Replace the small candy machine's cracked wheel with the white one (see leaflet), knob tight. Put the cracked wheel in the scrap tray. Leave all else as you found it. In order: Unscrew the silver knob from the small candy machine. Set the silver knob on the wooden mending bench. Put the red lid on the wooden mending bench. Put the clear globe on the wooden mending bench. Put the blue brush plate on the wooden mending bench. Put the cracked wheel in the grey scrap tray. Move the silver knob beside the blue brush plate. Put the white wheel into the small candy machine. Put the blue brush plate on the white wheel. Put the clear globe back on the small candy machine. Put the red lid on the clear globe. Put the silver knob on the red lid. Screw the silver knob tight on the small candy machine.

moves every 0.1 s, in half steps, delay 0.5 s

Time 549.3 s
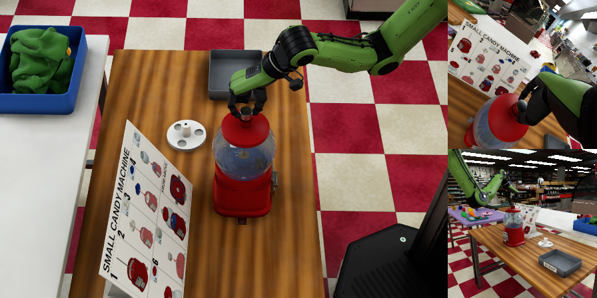C551 R513772503500600500400500505013t508527625i522565625m507545569r490541562e594756537

Rt499497500i501504500
Rt506493500i494507500
Rt514491500i486509500
Rt518492500i483507500
Rt514497499i488502499
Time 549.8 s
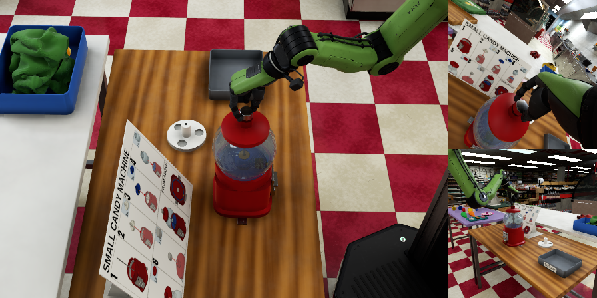C551 R513772503500600500400500505007t498531625i531561626m507545569r490541562e594756537

Rt508505499i495494499
Rt502512498i500488498
Rt501514498i502486498
Rt498512498
Rt496512497i502488497
